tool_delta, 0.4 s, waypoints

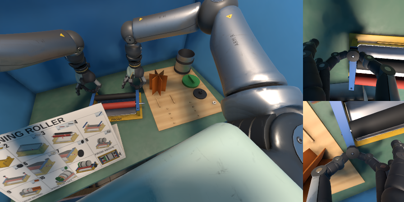R -90 495 476, -4 100 -1, -99 -4 11, 14, tips 0 -19 143, 23 82 143, 0 13 145, -23 85 142. L -347 496 439, -7 100 0, 99 7 8, 19, tips 0 19 143, 23 -77 145, 0 -18 146, -23 -78 145. Base. Head -27 54. Camera 1414, 0 81 59, 100 0 0

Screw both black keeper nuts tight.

R504501500501500508486t500536478i500495502m500450457r500494502 L500500500499500512485t500462476i500500500m500553456 B500500500
